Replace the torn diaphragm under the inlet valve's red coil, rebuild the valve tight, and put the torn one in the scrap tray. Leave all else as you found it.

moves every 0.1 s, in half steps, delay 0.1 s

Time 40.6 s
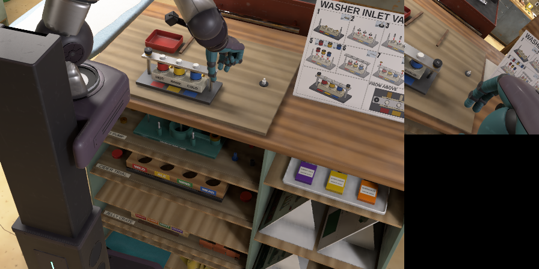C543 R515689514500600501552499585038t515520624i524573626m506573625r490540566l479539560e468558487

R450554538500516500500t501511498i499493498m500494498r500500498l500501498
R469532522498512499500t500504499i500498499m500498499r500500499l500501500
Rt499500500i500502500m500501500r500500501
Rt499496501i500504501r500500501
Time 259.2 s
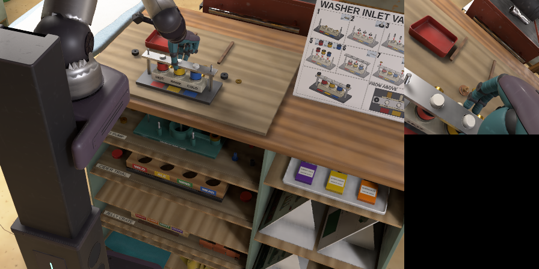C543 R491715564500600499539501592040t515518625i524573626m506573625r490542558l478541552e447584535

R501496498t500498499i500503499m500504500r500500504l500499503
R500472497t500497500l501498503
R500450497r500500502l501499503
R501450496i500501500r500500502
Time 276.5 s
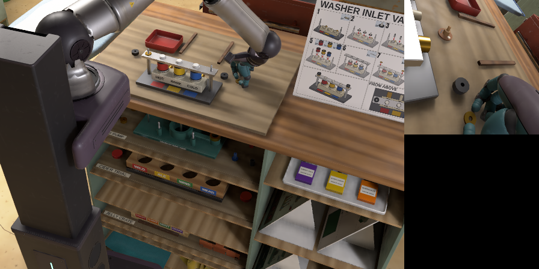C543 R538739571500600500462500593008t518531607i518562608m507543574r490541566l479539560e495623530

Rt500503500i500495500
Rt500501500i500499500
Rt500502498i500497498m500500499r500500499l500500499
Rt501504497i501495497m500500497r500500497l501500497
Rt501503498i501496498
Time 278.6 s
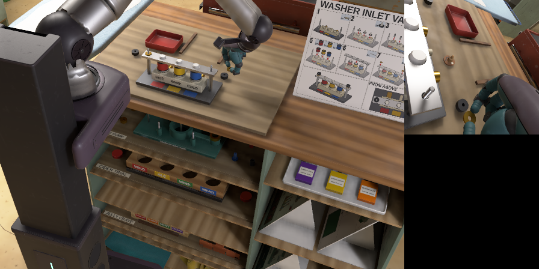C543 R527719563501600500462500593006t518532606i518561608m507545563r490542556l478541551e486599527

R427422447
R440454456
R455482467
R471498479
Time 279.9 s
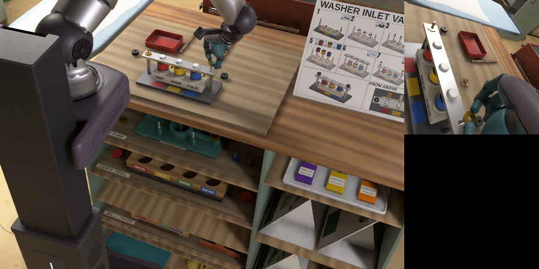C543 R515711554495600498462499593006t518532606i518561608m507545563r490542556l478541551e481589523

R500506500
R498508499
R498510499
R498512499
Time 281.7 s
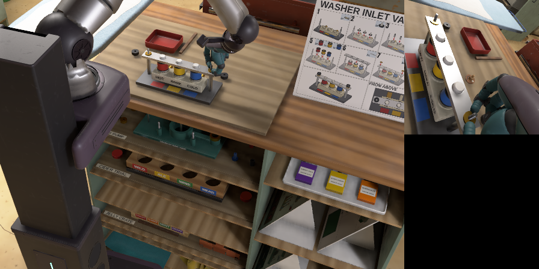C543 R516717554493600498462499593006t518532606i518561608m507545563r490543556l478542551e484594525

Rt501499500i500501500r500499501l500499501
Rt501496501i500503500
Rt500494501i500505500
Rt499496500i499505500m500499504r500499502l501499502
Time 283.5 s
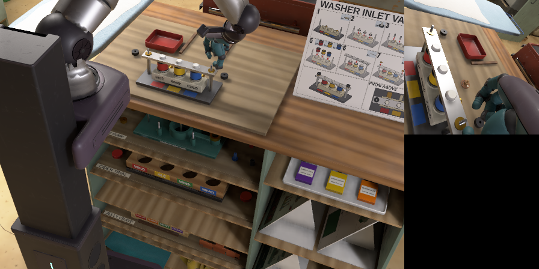C543 R515710554493600498462499593017t517525608i517569609m506544575r490540566l479539560e481588523

Rt499474517i503529516m498525543
Rt500469512i506530509m500549544
Rt500474503i506520501m499558527
Rt498487499i504509499m502537508
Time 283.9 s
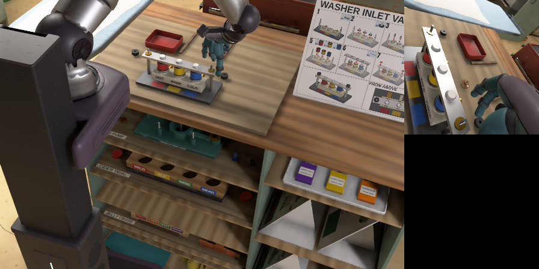C543 R515710554493600498462499593087t517493624i522603625m505587625r490540566l479539560e481588523

Rt498495499m501519501
Rm501506500
Rt499502501i500498501m501499500
R502492501500502500500t500511501i500485501m500489499
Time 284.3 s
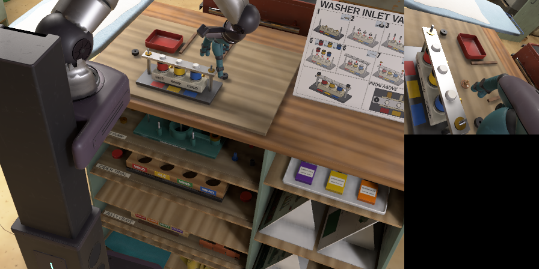C543 R515710554493600498462499593096t515488623i524606624m506605626r490540566l479539560e481588523

R504484508501504498500t500512501i500488501m500488500
R507476515500506497500t500513501i500489500m500488500
R509474519500506497500i500490499m500488500
R512484521500506497500i500488500m500488500
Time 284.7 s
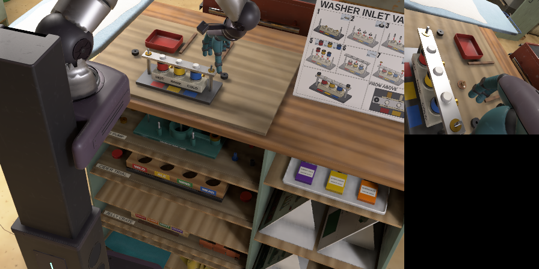C543 R516707556494600498464499593074t515502627i523592625m506591625r490540566l479539560e480587523

R513498522501506498500t500502498i500488500m500488500
R512510524501506498500t500507499i500487500m500488500
R511516523501506498500t500509500i500490500m500490500
R512522524500506497500t500511500i500495500m500495500
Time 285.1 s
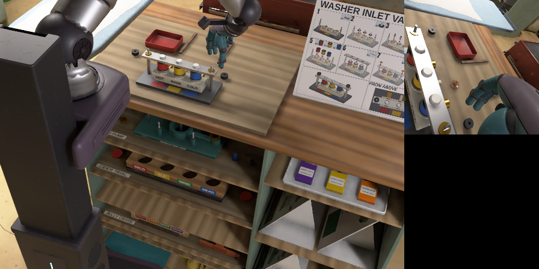C543 R518707560494600499467499594053t515508625i523575625m506576625r490540566l479539560e479588524

R514526525500508497500t500511500i500498500m500497500
R516536529501510496500t500500499
R518546533501512496500t500503499i500496499m500496499r500500499l500500499
R520556537501512496500t500504500i500499500m501500500r500501500l500500499
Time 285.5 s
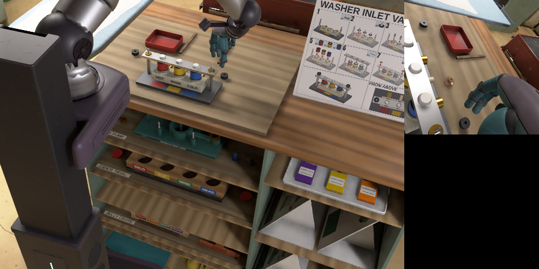C543 R521712564496600499471500596040t515517624i523572625m506571625r490540566l479539560e480591526

R522560541501514496500t500505500i500499500m500499500r500500499
R522558538502512494500t500508500i500498500m500498500r500500498l500500498
R520554534502512494500t500501500i500499500m499500500r500500501l500500501
R514544528501510496500t500501500i500501500m500502500r500500501
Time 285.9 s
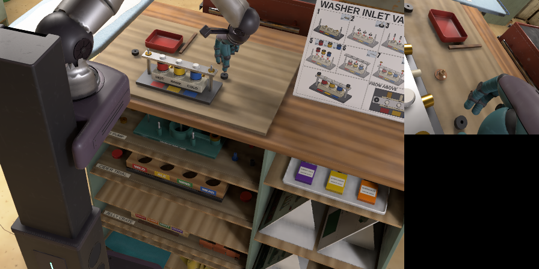C543 R524721571498600499478500598031t515523624i523569625m506569625r490540565l479539558e483599530

R512534521502508497500
R508522513
hold
hold
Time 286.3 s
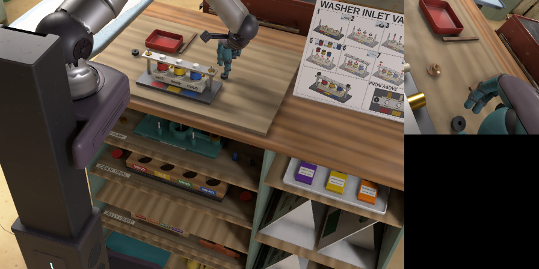C543 R526727574500600500482500598034t515523624i523571625m506572625r490540566l479539560e484605532

hold
R498500499
R498510499
R497522500
R497530500
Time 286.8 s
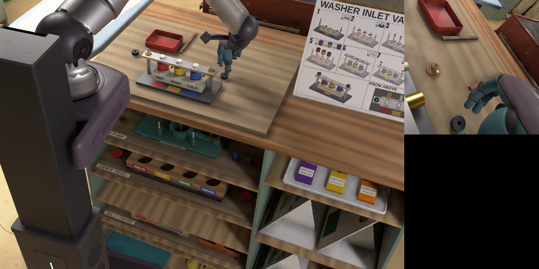C543 R527728574500600500482500598034t515523624i523571625m506572625r490540566l479539560e485606532

R498534499t500504500i500496500m500496500
R498528499
R498522499t500504500i500496500m500496500
R498514499t500504500i500496500m500496500
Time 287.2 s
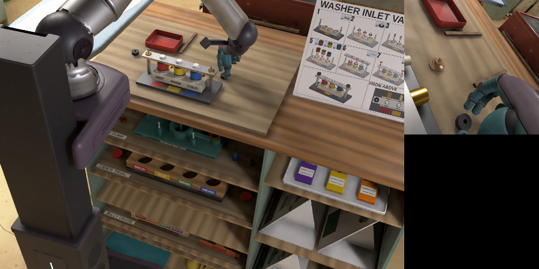C543 R526733575500600500482500598027t515526624i523567625m506568625r490540566l479539560e486610533

Ri500496500m500496500
Rt500503500i500496500m500496500
Rt500504500i500496500m500496500
Rt500499500i500501500m500496500
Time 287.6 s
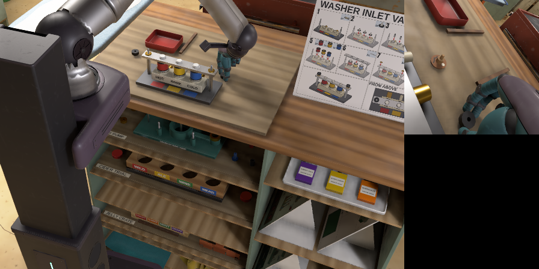C543 R526734575500600500482500598020t515529624i524564626m506563625r490540566l479539560e487611533

Rm500498500
Rt500505499i500497499m500499499l500500499
Rt501511497i499494498m500497498r500500497l501500497
Rt500509498i500495499m500498499
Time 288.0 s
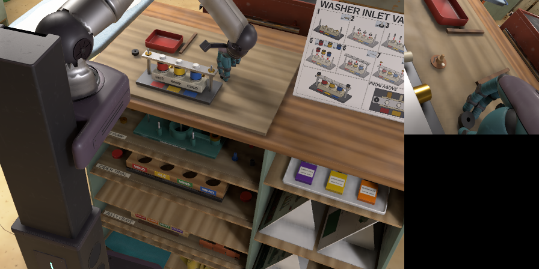C543 R526734575500600500482500598018t515530624i524563625m506562625r490540565l479539559e487611533

R498494499t500508498i499495499m500497499r500500497
R498490496500496500500t501508498i499494499m500496499r500500497l501500497
R498478496500468500500
R496468495500434500500t501509498r500500497
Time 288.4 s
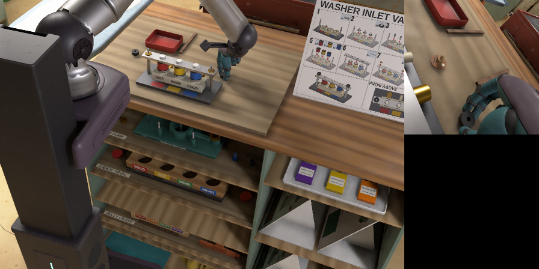C543 R526733574500600500478500598017t515530624i524563625m506561625r490540561l479539555e486610533

R494456491500398500500r500500497l500500498
R492452484498374499500
R489448477497360500500t501511497i499494498r500501497l500501498e515544503
R487446473497354500500t501512497i499493498m500495498
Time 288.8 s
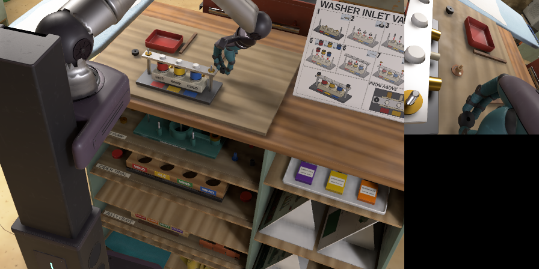C543 R526727574501600501433500575017t515530624i524563626m506561625r490540559l479539553e487613533

R489446472497352500500t501513496i499492497l500501499
R489444472497352500500i499492498r499501499l500501499
R487444473497352500500m499495498
R485444477497352500500r499501499l500501499
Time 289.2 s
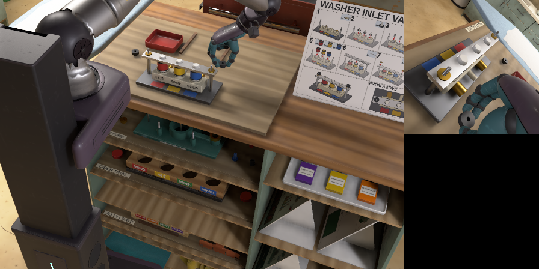C543 R524718569501600501400501494016t515531624i524563626m506561625r490541557l479541552e486620536

R485448477496358502500
R485450479496366502500e413494548
R489456482496386502500i499492497r500502499e408492547
R487464483497406500500e407492546
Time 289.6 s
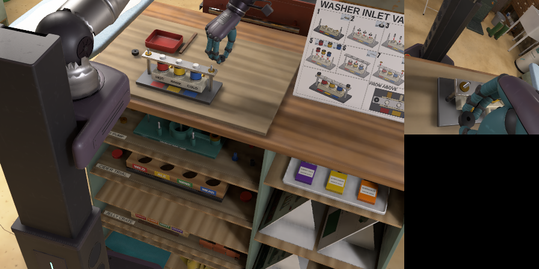C543 R522710566501600501430501429016t515531624i524563626m506561625r490542556l478542551e475619543

R487472481499414502500e395494542
R487476478499414502500e383498541
R486478475499414502500e373506538
R485480474498416499500e368506532
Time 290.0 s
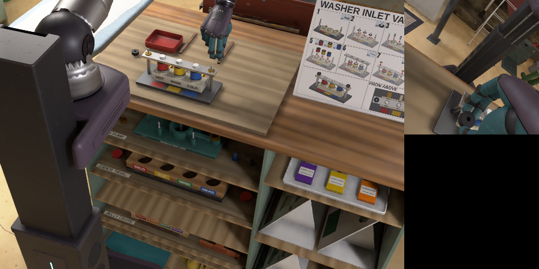C543 R520707563499600500470500405016t515531624i524563625m506561625r490543556l478542551e457618549

R482484470498408499500e349516526
R480486466498398499500e333528519
R480486466498402499500e342528508
R484488468500412497500e370516499
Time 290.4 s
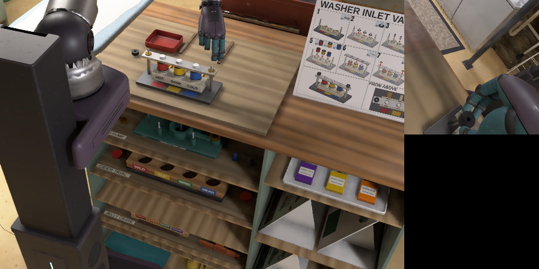C543 R518705559499600500514500401016t515531624i524563625m506561625r490543556l478542551e440619552

R487494471500418497500e397492489
R487500473501418498500e406486483
R489504477500426500500e422496485
R492504484498442499500e442498487
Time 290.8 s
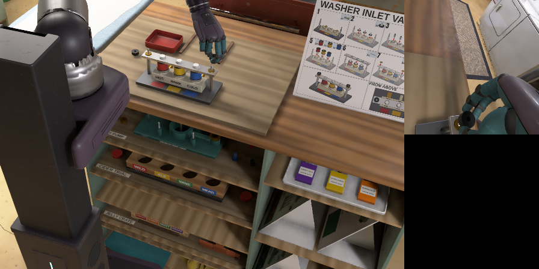C543 R515705555499600501561501420016t515531624i524563625m506561625r490543556l478542551e418619550

R497502490498462499500e466500492
R499502494e484498495
Rt502508498i499494498m500497499
hold
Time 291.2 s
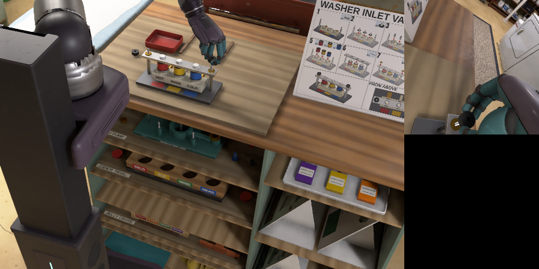C543 R515705554500600500573500431017t515531624i524563625m506561625r490543556l478542551e414619549

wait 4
R502500497
hold
hold
R502502497
R502506494
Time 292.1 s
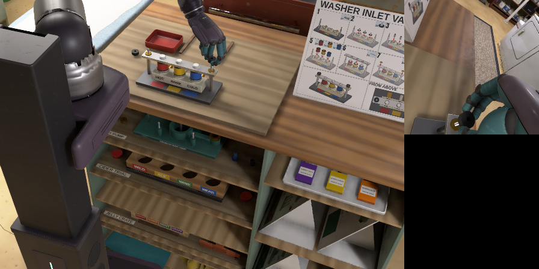C543 R515705554500600500573500432017t516530624i524563625m506561625r490543556l478542551e414619549

R500508493
R500512493
R501514496
R501514498
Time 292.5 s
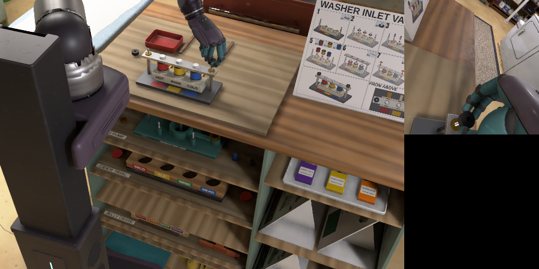C543 R515706553500600500573500432017t516530624i524563625m506561625r490543556l478542551e414620549

R501514498
R501514498
R502514497
R502514497
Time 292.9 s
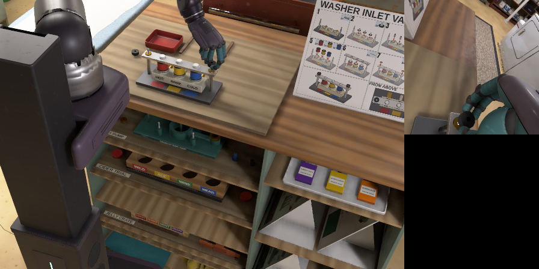C543 R515709553500600500573500432017t516530624i524563625m506561625r490543556l478542551e414621550

R501512496
hold
hold
Rt501510498m500499500
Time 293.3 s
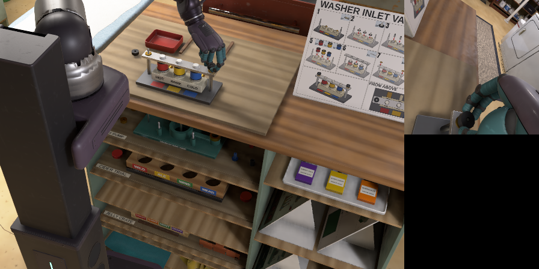C543 R514711553500600500573500432017t516530624i524562625m506560625r490543556l478542551e414622550

Rt501511497i498493498m500498499
Rt501513497m500497499
Rt501514496i498492498
R502500497500510500500t501516495i499491497m500496498
R502500497500530500500t501517495
R504500498500562500500
R504500498500598500500t502517495
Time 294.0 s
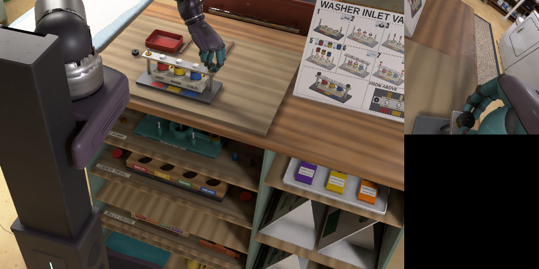C543 R514711553500600500567500426016t514530624i524562625m506560624r490543556l478542551e416624551

R502500497500628500500
R502500497500644500500
R502500497500650500500t505517495m500495498
R502500497499652502500
